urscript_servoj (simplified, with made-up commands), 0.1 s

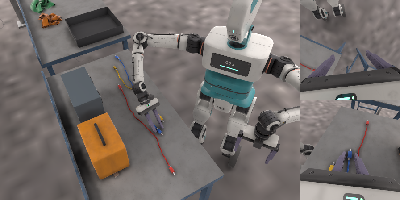R joints 98 73 -120 103 125 -37 122, 485 -257 887, 30 60 -75, 89 -45 0, 36. L joints 105 42 -93 85 101 -98 44, 516 242 1042, 0 0 -100, 0 100 0, 128. Torso joints 368. Base. Camera 1212 156 2093, -56 -35 -75, -48 88 -5
right: servoj([1.7041, 1.2698, -2.0948, 1.7940, 2.1791, -0.6420, 2.1340])
right: rq_move(183)
left: servoj([1.8350, 0.7250, -1.6251, 1.4757, 1.7571, -1.7090, 0.7607])
left: rq_move(0)
set_torso([0.368])
set_base([0.000, 0.000, 0.0000])

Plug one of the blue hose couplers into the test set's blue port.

right: servoj([1.6724, 1.2456, -2.0954, 1.7829, 2.1829, -0.6046, 2.1240])
